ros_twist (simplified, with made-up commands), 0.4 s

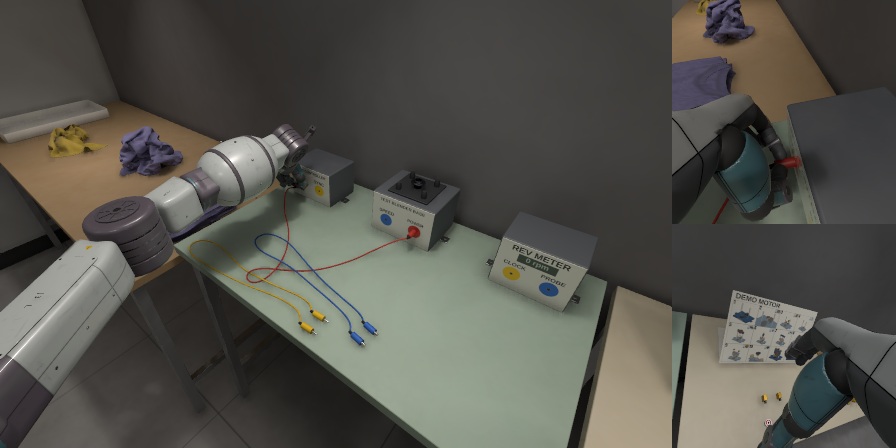R 711 -366 1271, 0 0 -100, 82 -57 0, 119, tips 21 -14 152, 30 130 154, 6 130 155. L 1014 644 904, 42 -12 -90, 8 -98 17, 0, tips 21 -44 132, 27 -70 136, 9 -56 79. Base. Camera 341 -84 1485, 61 51 -60, 63 -77 -1

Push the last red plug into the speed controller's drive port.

right_twist: {linear: {x: 0.000, y: 0.000, z: 0.000}, angular: {x: 0.00, y: 0.00, z: 0.00}}
right_gripper: {position: 0.119}
right_thumb: {thumb_x: 0.000, thumb_y: 0.000, thumb_z: 0.000}
right_index: {index_x: 0.000, index_y: 0.000, index_z: 0.000}
right_middle: {middle_x: 0.000, middle_y: 0.000, middle_z: 0.000}
left_twist: {linear: {x: -0.017, y: 0.009, z: 0.007}, angular: {x: 0.00, y: 0.00, z: 0.00}}
left_gripper: {position: 0.001}
left_thumb: {thumb_x: -0.007, thumb_y: 0.034, thumb_z: 0.012}
left_index: {index_x: -0.005, index_y: -0.032, index_z: 0.015}
left_middle: {middle_x: 0.000, middle_y: 0.000, middle_z: 0.000}
cmd_vel: {linear: {x: 0.002, y: 0.000}, angular: {z: -0.004}}
